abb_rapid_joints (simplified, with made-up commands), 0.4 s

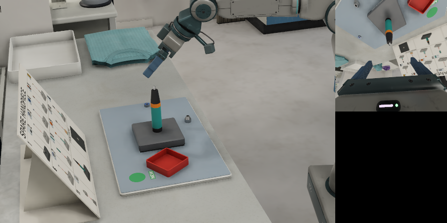R joints 14 7 11 85 -10 50 15, 628 -63 252, 62 -15 -77, 24 97 0, 110. Torso joints 290. Base. Camera 529 1363 852, 4 -88 -47, -100 -2 -5
MoveAbsJ [13.9,6.6,11.2,84.6,-10.4,50.3,14.6], v10, fine, tool0;
g_MoveTo 110.0;
Set_torso [289.7];
Set_base [0.0,0.0,0.0];

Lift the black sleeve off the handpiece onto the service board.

MoveAbsJ [14.2,6.6,11.6,84.0,-10.3,50.9,14.5], v150, fine, tool0;
Set_torso [248.3];
